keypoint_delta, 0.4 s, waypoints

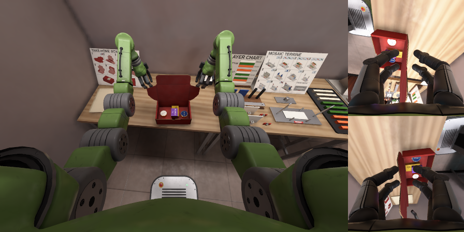R 164 515 571, -26 97 -4, -6 -5 -100, 30, tips 18 -23 147, 18 23 147, -18 23 147, -18 -23 147. L -165 524 581, 26 97 1, -13 3 99, 30, tips 19 23 146, 18 -23 147, -18 -23 147, -18 23 147. Base. Head 0 57. Camera 778, 0 84 54, 100 0 0

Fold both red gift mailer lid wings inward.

R490509514498499497504501506i500500500m500500500r500500500 L500500500502500495500500503t500500500i500500500m500500500r500500500 B500500500
